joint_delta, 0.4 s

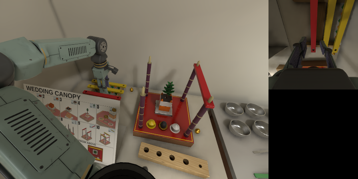R joints -48 122 106 96 59 74 79, 751 18 887, 0 1 -100, 89 -46 0, 43. Torso joints 613. Base. Head -14 44. Camera 235 -20 1346, 69 -18 -70, -25 -97 0

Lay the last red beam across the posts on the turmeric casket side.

R493464492495535507497500 T498 B500500500
